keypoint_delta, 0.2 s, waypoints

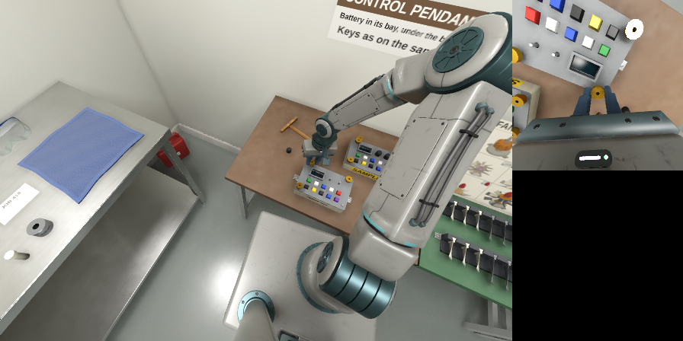R 224 709 421, 0 100 0, -100 0 -5, 23. Base. Camera 785, 0 88 47, 100 0 0

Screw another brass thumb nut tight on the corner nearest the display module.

R500501499495500500505500500 B500500500
